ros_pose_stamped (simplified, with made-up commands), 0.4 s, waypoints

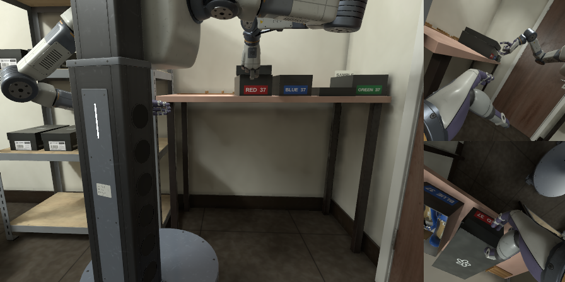R 510 -210 943, 92 25 -31, -30 -9 -95, 52, tips 15 13 124, 23 80 125, 6 80 125, -10 40 66, -21 39 59. L 237 123 764, -30 -93 -23, -87 36 -34, 96, tips 15 12 123, 21 -106 124, 4 -106 125, -13 -107 122, -28 -104 102. Base. Camera -587 -462 854, 90 37 -21, 38 -92 0
right_pose: {position: {x: 0.5102, y: -0.2104, z: 0.9429}, orientation: {x: -0.647, y: 0.487, z: -0.358, w: 0.464}}
right_gripper: {position: 0.0518}
right_thumb: {thumb_x: 0.0149, thumb_y: 0.0134, thumb_z: 0.1242}
right_index: {index_x: 0.0233, index_y: 0.0801, index_z: 0.1254}
right_middle: {middle_x: 0.0061, middle_y: 0.0804, middle_z: 0.1253}
right_ring: {ring_x: -0.0098, ring_y: 0.0403, ring_z: 0.0661}
right_little: {little_x: -0.0215, little_y: 0.0390, little_z: 0.0593}
left_pose: {position: {x: 0.2374, y: 0.1226, z: 0.7643}, orientation: {x: 0.343, y: -0.707, z: 0.447, w: 0.428}}
left_gripper: {position: 0.0960}
left_thumb: {thumb_x: 0.0150, thumb_y: 0.0120, thumb_z: 0.1231}
left_index: {index_x: 0.0211, index_y: -0.1057, index_z: 0.1242}
left_middle: {middle_x: 0.0040, middle_y: -0.1062, middle_z: 0.1253}
left_ring: {ring_x: -0.0125, ring_y: -0.1069, ring_z: 0.1215}
left_little: {little_x: -0.0281, little_y: -0.1044, little_z: 0.1022}
base: {forward: 0.0000, left: 0.0000, turn_left: 0.000}

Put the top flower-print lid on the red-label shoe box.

right_pose: {position: {x: 0.5146, y: -0.2095, z: 0.9417}, orientation: {x: -0.644, y: 0.490, z: -0.358, w: 0.466}}
right_gripper: {position: 0.0482}
right_thumb: {thumb_x: 0.0149, thumb_y: 0.0174, thumb_z: 0.1242}
right_index: {index_x: 0.0233, index_y: 0.0781, index_z: 0.1254}
right_middle: {middle_x: 0.0060, middle_y: 0.0792, middle_z: 0.1250}
right_ring: {ring_x: -0.0098, ring_y: 0.0403, ring_z: 0.0656}
right_little: {little_x: -0.0208, little_y: 0.0391, little_z: 0.0586}
left_pose: {position: {x: 0.2373, y: 0.1225, z: 0.7644}, orientation: {x: 0.341, y: -0.710, z: 0.444, w: 0.427}}
